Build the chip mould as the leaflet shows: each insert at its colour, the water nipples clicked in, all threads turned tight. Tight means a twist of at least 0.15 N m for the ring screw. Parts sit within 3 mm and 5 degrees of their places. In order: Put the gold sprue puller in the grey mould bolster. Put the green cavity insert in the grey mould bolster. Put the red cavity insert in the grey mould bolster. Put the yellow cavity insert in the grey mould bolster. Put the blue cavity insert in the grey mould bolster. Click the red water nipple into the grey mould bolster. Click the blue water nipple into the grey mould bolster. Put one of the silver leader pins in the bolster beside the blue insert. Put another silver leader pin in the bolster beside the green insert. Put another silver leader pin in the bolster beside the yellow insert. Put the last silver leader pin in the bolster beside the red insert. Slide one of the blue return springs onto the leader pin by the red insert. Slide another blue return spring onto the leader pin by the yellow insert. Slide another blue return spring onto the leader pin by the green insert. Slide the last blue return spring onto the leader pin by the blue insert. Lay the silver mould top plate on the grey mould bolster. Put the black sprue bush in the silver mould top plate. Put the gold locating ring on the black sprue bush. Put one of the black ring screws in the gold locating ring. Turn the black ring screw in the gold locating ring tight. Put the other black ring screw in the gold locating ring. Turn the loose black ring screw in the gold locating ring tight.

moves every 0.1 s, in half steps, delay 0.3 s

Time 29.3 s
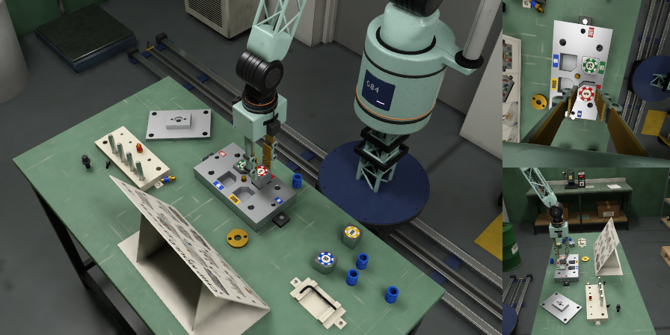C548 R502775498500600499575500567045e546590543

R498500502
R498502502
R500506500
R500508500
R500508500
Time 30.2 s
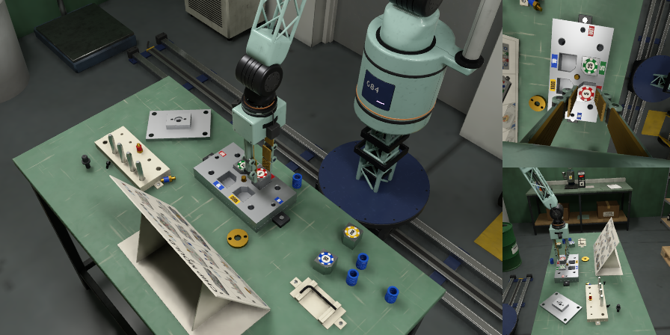C548 R502778499500600500575500566045e545592541

R498508498
R500508500
R500506500
R500508500
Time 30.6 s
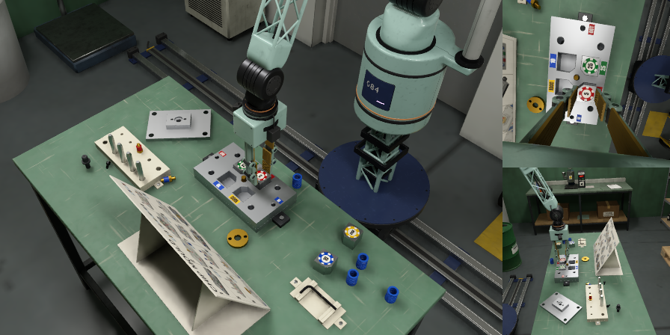C548 R502781499500600500575500566045e544594540

R500508500
hold
hold
R500500500
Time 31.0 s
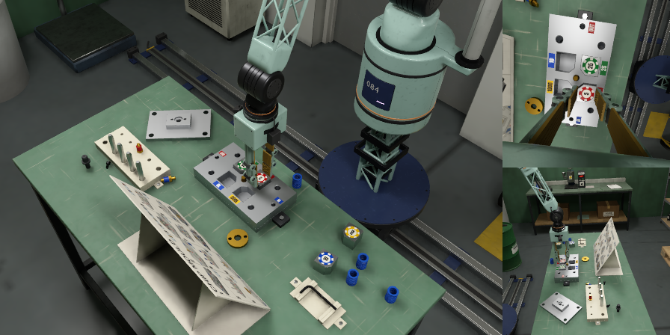C548 R502783499500600500575501567045e543595539

hold
R500496500
hold
hold
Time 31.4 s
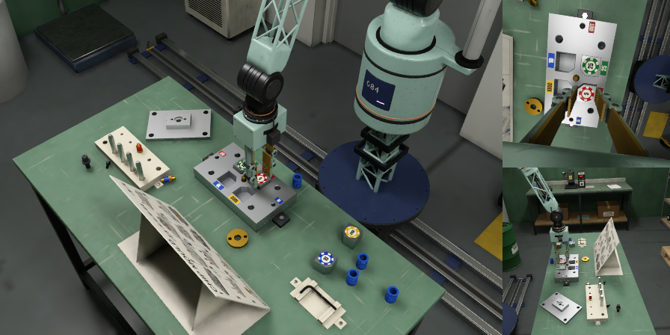C548 R502783499500600500575500567045e543595539

hold
R500496500500500500511
R500500500
hold
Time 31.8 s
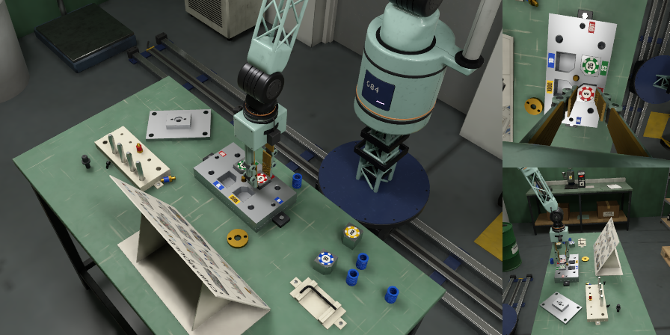C548 R502783499500600500575501567045e543595539

hold
hold
R500494500
R500486500500500500508
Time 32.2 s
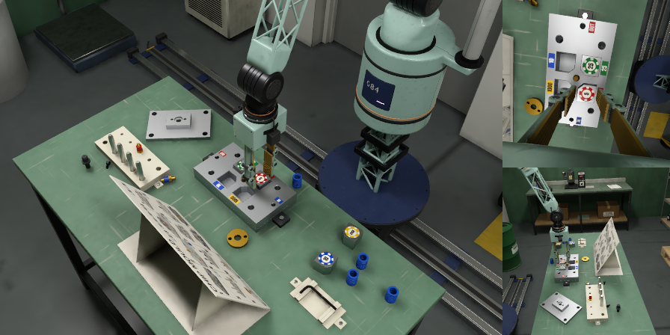C548 R502783499500600499575501567056e543595539

R517474486500486500500
R543464467502466500500
R569468447502446500500
R584480435502432500500
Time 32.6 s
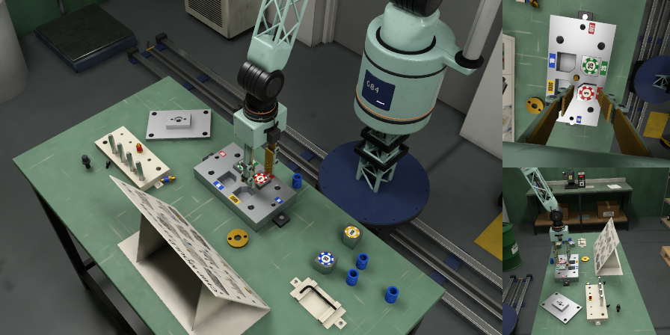C548 R503780498500600499572501569064e545593540

R591494430500426498500
R595498430500424498500
R591500430500426498500
R593502428500426496500
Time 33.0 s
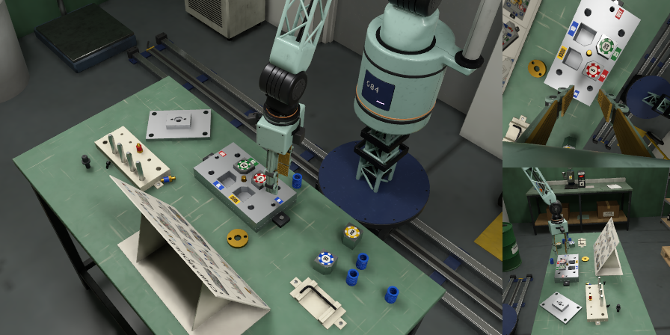C548 R519775485499600500534500594064e558590533

R593502428500426496500
R591504430498426496500
R591506430498428496500
R590510432498428496500
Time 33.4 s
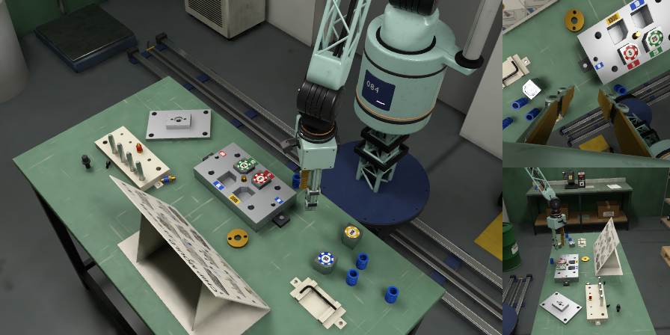C548 R539775471499600501480499598064e571590523

R578514442500438496500
R560520456498454498500
R537520472498470496500
R520516484498484496500
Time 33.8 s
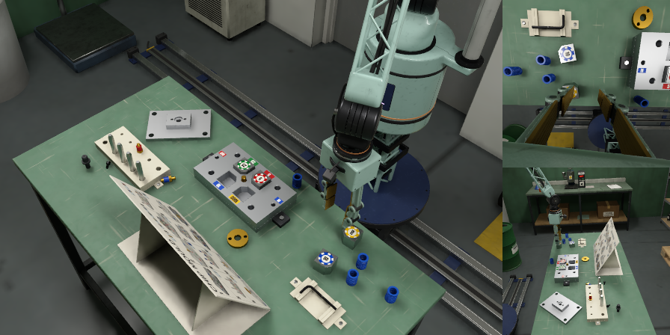C548 R557777457499600502434498575064e582593514

R507512493498494496500
R502510498
hold
hold
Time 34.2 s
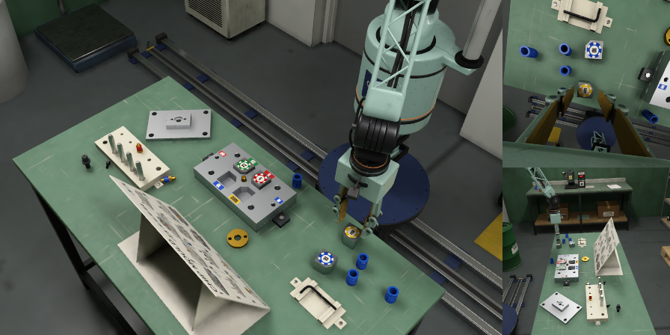C548 R563781453500600501424499564064e585596510

hold
R502512502498500500497
R502522502
R502526502
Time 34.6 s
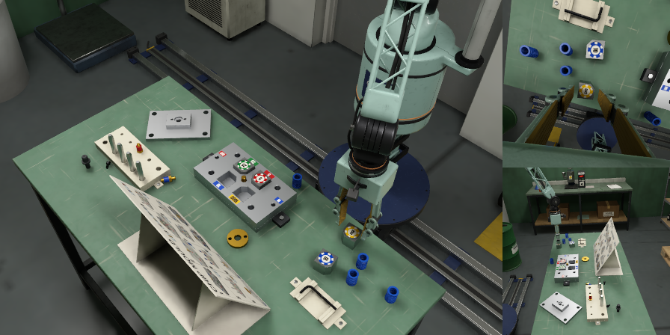C548 R563781453500600500424500564064e584596510

R500522500
R500516500
R500512500
R500506500
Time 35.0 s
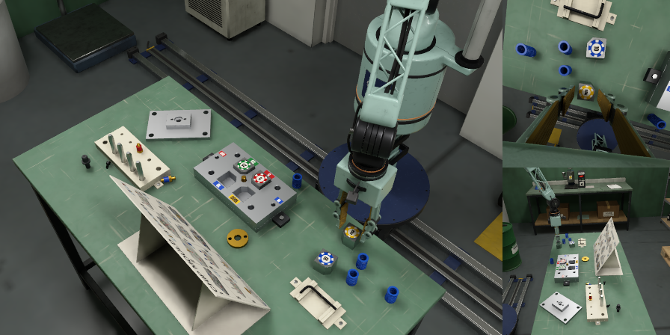C548 R563786453500600500423500564061e584599508

R500504500
hold
R500500500500500502460
R500500500500500502460
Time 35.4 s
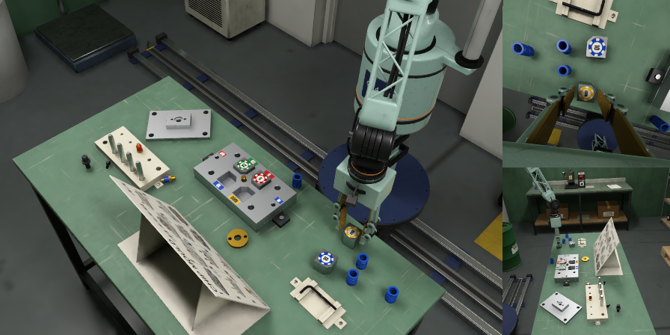C548 R563788453500600500423500564061e583600507

R500500500500500500460
R500500500500500500460
R500500500500500500490
R500500500500500500490
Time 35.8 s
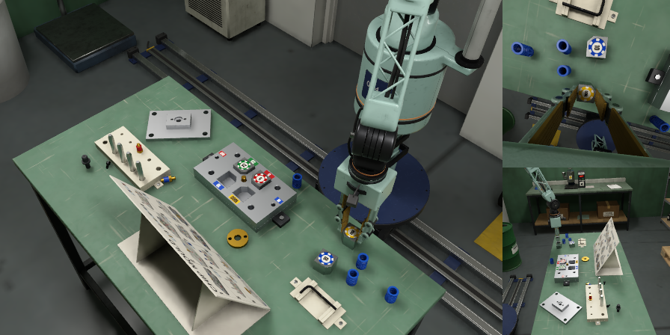C548 R563788453500600500423500564045e584600507

R500500500500500500490
hold
hold
hold
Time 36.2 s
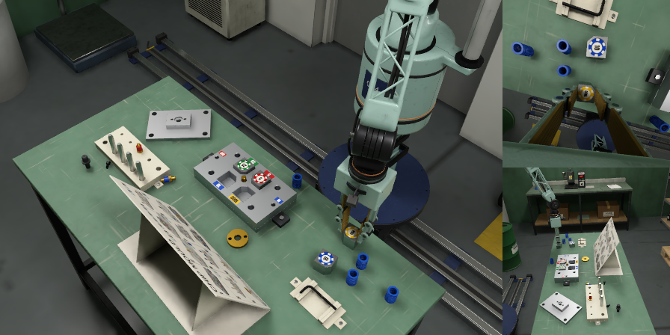C548 R563788453500600500423500564045e584600507

hold
hold
R500490500
R498476502500502500500
R492448505500506500500
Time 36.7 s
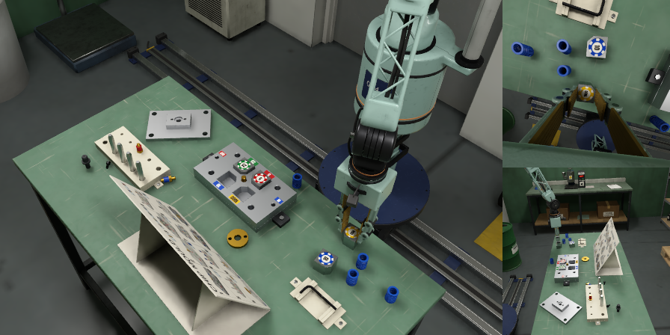C548 R563788453500600500423500564045e584600507

R481426508500512500500
R458416520500528498500
R437426531500542498500
R418448541500554500500
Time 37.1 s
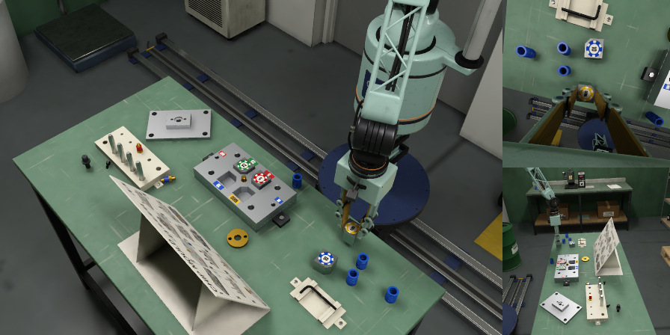C548 R561779454499600500426500568045e585594512

R410468543500560500500
R404484546500564502500
R402490546502564502500
R402494546502564502500
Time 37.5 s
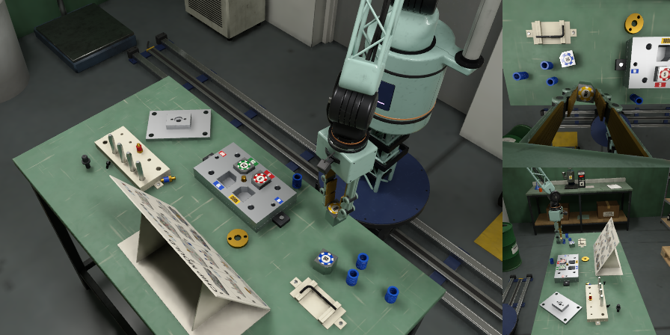C548 R546768461501600499456501590045e577587524

R402496546502564502500
R404498548500566502500
R404498548500566504500
R404500548500564504500
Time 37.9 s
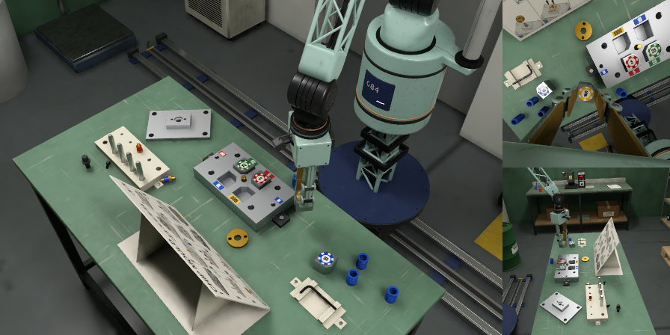C548 R525767471501600500502500600045e564588530

R404502546502564502500
R408510544502560502500
R416514539500554504500
R439520530500542504500
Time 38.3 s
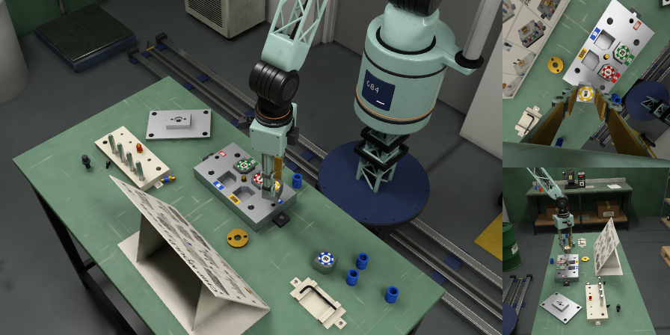C548 R505768481501600500548500588045e552590536

R460520520500528504500
R479518510502514504500
R492512503502506502500
R498506500500502502500
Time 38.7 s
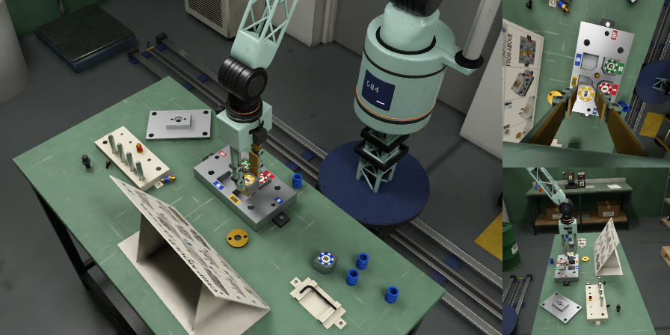C548 R491772488501600499573500568045e543595539

R500502500
hold
hold
hold
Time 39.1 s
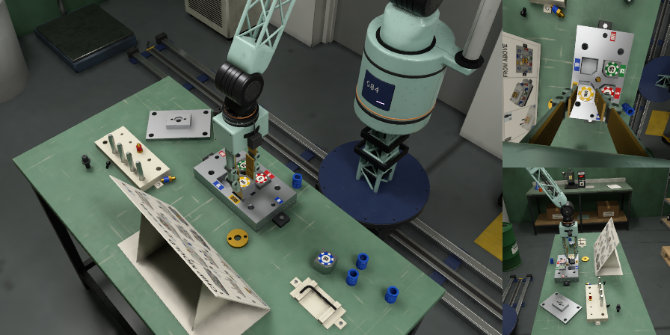C548 R490775488500600500575500566045e542596538

R500498498
R500500498500498500500
R502504498
R502506498
R500508500
